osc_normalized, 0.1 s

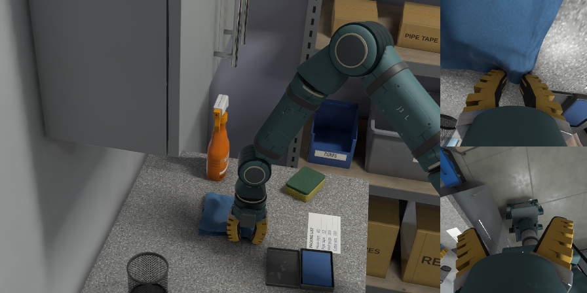R 459 75 248, 0 0 -100, 0 -100 0, 87. L 173 618 18, -5 1 -100, 20 -98 -2, 24. Camera -905 384 1058, 78 22 -59, 31 -95 5

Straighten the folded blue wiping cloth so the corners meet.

[0.000, 0.000, 0.000, 0.000, 0.000, 0.000, -1.00, -0.001, 0.001, 0.034, 0.000, 0.000, 0.000, 0.50]
